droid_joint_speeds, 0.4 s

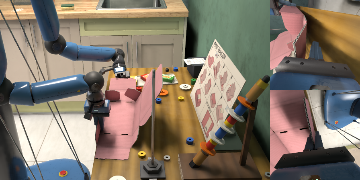R joints -21 -9 103 9 -90 -70, 362 -72 32, 0 16 -99, -100 -1 0, 7. L joints 28 0 76 55 -93 -26, 427 192 38, 21 -81 -54, 0 55 -83, 0. Torso joints 687. Base. Camera 600 -1089 753, -8 88 -48, 100 8 -2

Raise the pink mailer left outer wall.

[-0.22, 0.08, -0.18, -0.29, 0.00, 0.21, 1.00, -0.08, -0.02, 0.00, 0.02, 0.08, 0.02, 1.00, 0.000, 0.000, 0.000, 0.000]
